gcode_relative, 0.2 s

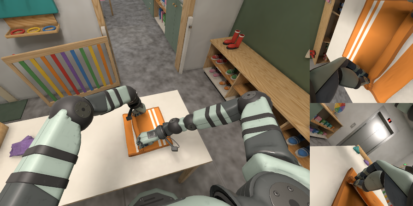R 380 -18 37, 1 46 -89, 2 89 46, 0, tips 12 31 105, 18 40 105, 2 40 106, -10 38 103. L 568 -26 36, 21 45 -87, -7 89 45, 0, tips 13 -28 105, 18 -40 105, 2 -41 106, -10 -39 102. Base. Head -15 52. Camera 128 -21 692, 59 -16 -79, -26 -97 0

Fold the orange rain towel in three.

T1 G91 G1 X0.3 Y0.3 Z0.3
T2 G91 G1 X-0.1 Y1.4 Z0.0
